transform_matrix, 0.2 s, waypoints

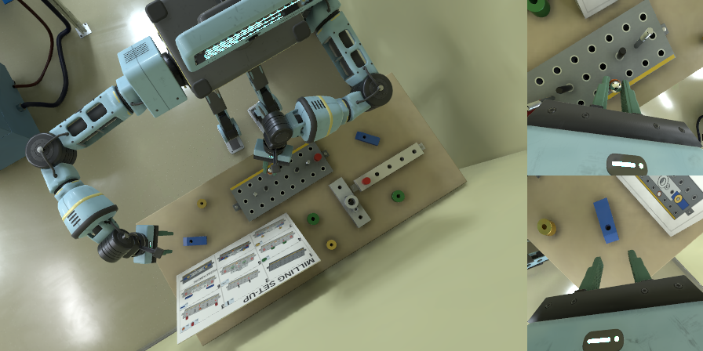R 443 -489 49, 23 36 -91, 84 -54 0, 46. L 414 -87 65, 32 -30 -90, -69 -72 -1, 21. Base. Camera 558 -179 1199, -12 6 -99, 52 86 -2
right matrix: 0.493 0.840 0.226 0.443 0.761 -0.542 0.355 -0.489 0.421 -0.003 -0.907 0.049; gripper: 0.046
left matrix: 0.647 -0.691 0.323 0.414 -0.623 -0.723 -0.298 -0.087 0.440 -0.009 -0.898 0.065; gripper: 0.021
base: 0.000 0.000 0.000

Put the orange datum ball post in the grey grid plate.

left matrix: 0.647 -0.691 0.323 0.415 -0.623 -0.723 -0.298 -0.087 0.440 -0.009 -0.898 0.059; gripper: 0.000
